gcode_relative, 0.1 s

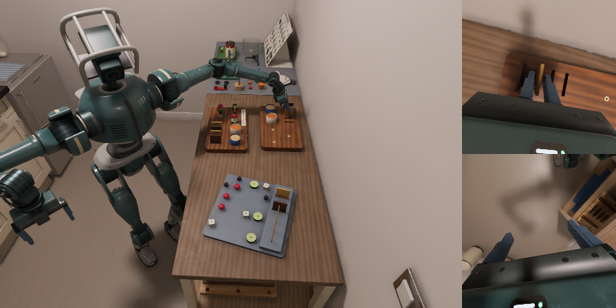R 333 -417 233, 0 0 -100, 0 100 0, 110. L 316 811 67, 36 35 -87, 70 -72 0, 18. Base. Camera 1053 -351 1011, -52 50 -70, 69 72 0

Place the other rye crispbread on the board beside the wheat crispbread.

T2 G91 G1 X0.0 Y0.0 Z11.3
